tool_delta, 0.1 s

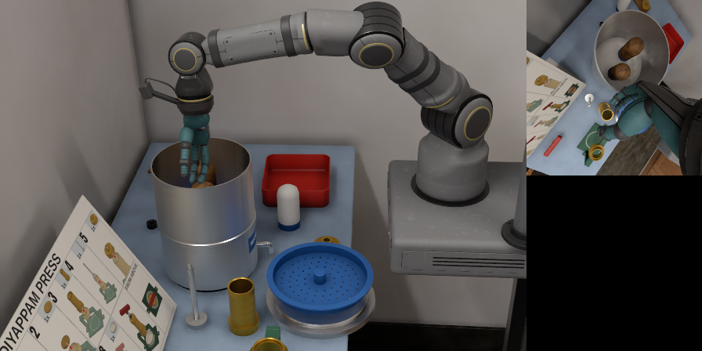R -166 727 1188, -14 73 -67, 22 69 70, 45, tips 13 11 104, 18 68 105, 3 68 105. Base. Camera 1780, -3 53 85, 100 5 0

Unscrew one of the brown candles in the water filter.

R521526467489529534501t500501500i500500500m500500500 B500500500
